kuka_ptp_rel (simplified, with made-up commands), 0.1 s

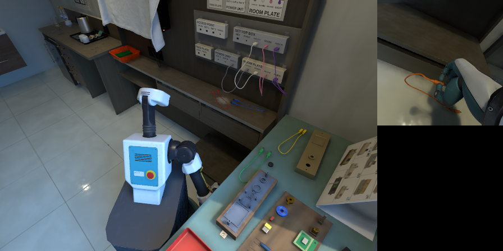R joints -1 23 82 157 13 -97, 343 -308 154, 24 20 -95, 79 -61 7, 1, tips 18 34 107, 19 55 108, 6 45 62, -10 43 56, -22 41 51. Torso joints 12. Base. Camera -501 -353 1643, 71 16 -68, 15 -99 -7

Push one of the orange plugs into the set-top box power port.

PTP_REL {A1 -0.09, A2 0.19, A3 0.07, A4 0.68, A5 -0.29, A6 -0.55}
GRIP(0.1)
